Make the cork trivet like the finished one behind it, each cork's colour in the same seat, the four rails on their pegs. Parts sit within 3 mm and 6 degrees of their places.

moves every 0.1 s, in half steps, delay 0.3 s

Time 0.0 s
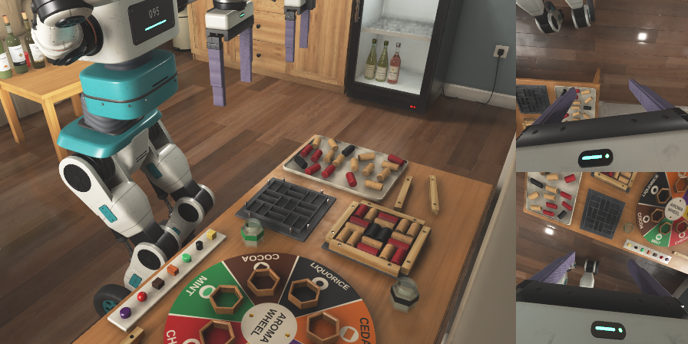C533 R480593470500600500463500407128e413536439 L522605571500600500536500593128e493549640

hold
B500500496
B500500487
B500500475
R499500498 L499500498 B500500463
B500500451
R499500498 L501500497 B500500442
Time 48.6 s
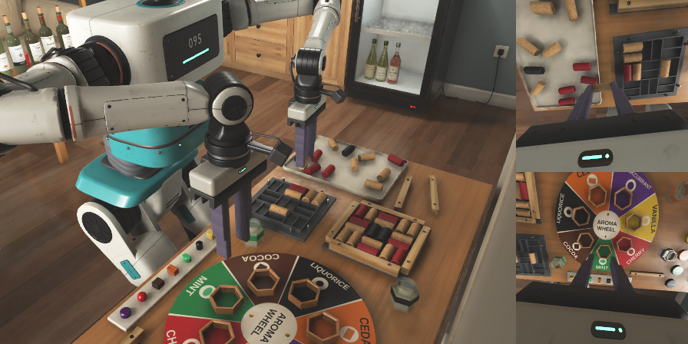C533 R482628388500600500441500419040e411555364 L521652492501600500450501413044e540566565

L475508471
L488504486
hold
hold
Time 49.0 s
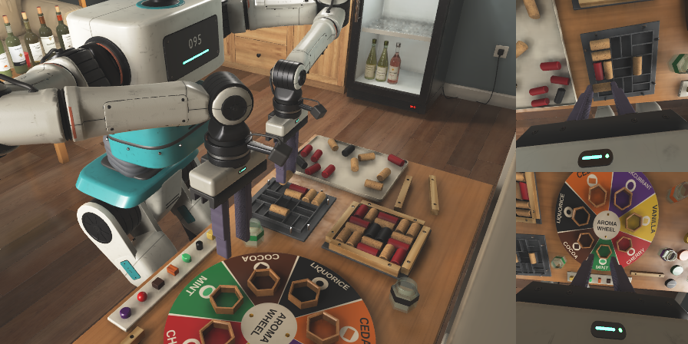C533 R482627388500600500441500419040e411555364 L510655480500600500448500414044e542568546

hold
L501512502
L501522502
L501524502
L500522500
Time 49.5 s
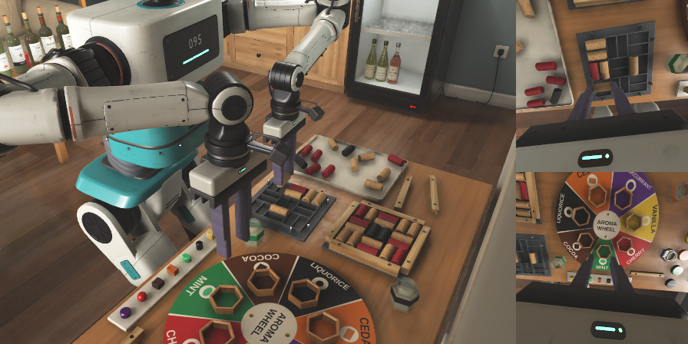C533 R482627388500600500441500419040e411556364 L509655479500600500448500414044e542568544

L500522500
L498524501
L500526500
L501526502
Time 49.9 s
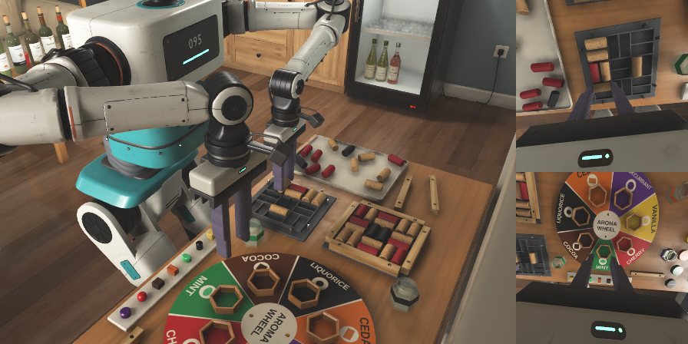C533 R482627388500600500441500419040e411555364 L509660479500600500448500414044e542572543

hold
L501522502
hold
hold
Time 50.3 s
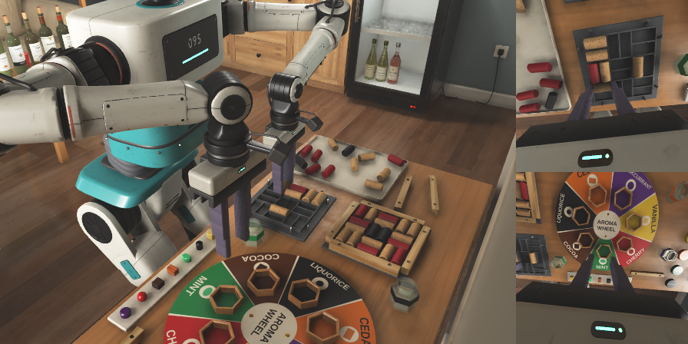C533 R482627388500600500441500419040e411555364 L509662479501600500448500414044e542572543

L501512502e499498496
L501504502501500502510
L501502502501500502508
hold
hold
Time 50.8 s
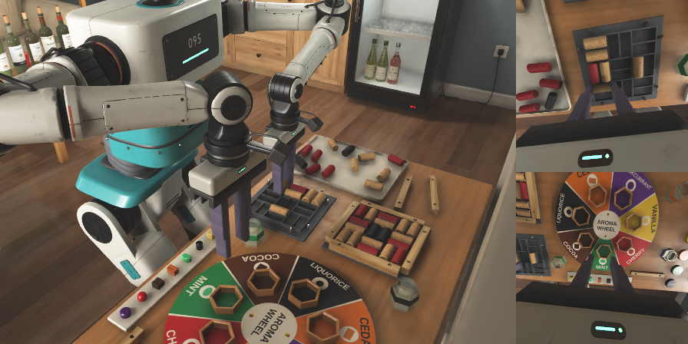C533 R482627388500600500441500419040e411555364 L509662479500600500448500414044e542572542

hold
hold
hold
hold
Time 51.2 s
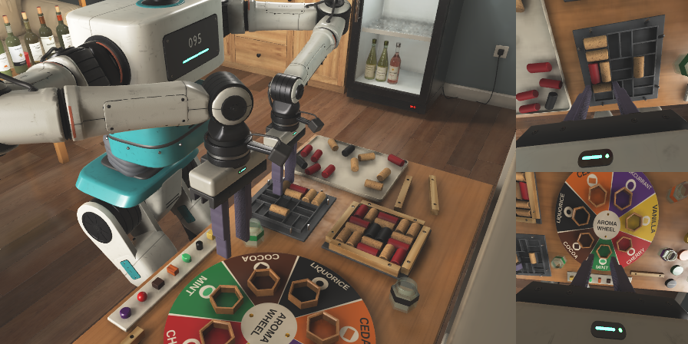C533 R482627388500600500441500419040e411555364 L509662479500600500448500414052e542572542

L499482498
L500466500
L507466510
L515472521
L527480542500498500500
